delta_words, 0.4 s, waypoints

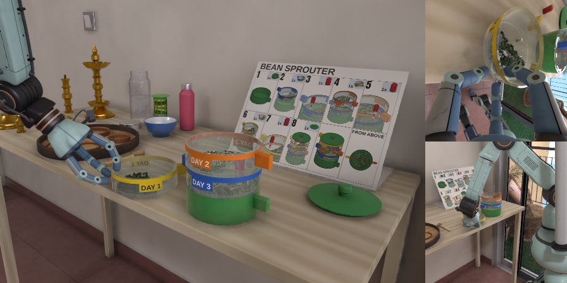R -235 305 734, 68 73 7, 45 -34 -83, 27, tips 0 -22 147, 19 11 147, -19 11 146. Base. Camera 341, 1 30 96, 100 -2 0

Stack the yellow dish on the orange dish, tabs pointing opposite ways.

R right 0 tipaway 0 close 10t500505500i498499500m504498500 B500500500
